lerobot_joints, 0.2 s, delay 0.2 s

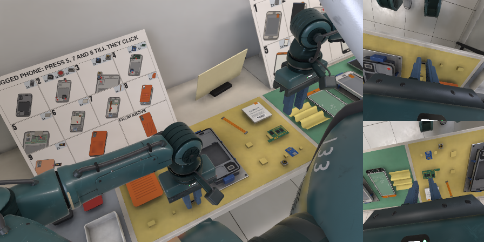R joints 84 56 -89 121 -94 88 -115, 381 -212 931, 0 0 -100, 0 100 0, 26. L joints 81 38 -104 122 73 -78 82, 340 115 843, 0 0 -100, 7 100 0, 14. Torso joints 392. Base. Camera 39 223 1422, 66 -26 -70, -47 -87 -13
{"right_j1.pos": 84.5, "right_j2.pos": 56.4, "right_j3.pos": -89.1, "right_j4.pos": 121.5, "right_j5.pos": -94.3, "right_j6.pos": 88.4, "right_j7.pos": -114.9, "right_grip.pos": 24, "left_j1.pos": 80.7, "left_j2.pos": 38.3, "left_j3.pos": -103.6, "left_j4.pos": 121.8, "left_j5.pos": 73.2, "left_j6.pos": -77.5, "left_j7.pos": 82.3, "left_grip.pos": 12, "t1.pos": 391.5, "forward.pos": 0.0, "left.pos": 0.0, "turn_left.pos": 0.0}

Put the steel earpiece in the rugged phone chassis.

{"right_j1.pos": 84.4, "right_j2.pos": 56.4, "right_j3.pos": -89.1, "right_j4.pos": 121.4, "right_j5.pos": -94.3, "right_j6.pos": 88.4, "right_j7.pos": -114.9, "right_grip.pos": 24, "left_j1.pos": 81.6, "left_j2.pos": 38.3, "left_j3.pos": -102.8, "left_j4.pos": 122.1, "left_j5.pos": 74.6, "left_j6.pos": -78.3, "left_j7.pos": 82.2, "left_grip.pos": 11, "t1.pos": 391.6, "forward.pos": -0.1, "left.pos": -0.1, "turn_left.pos": 0.0}
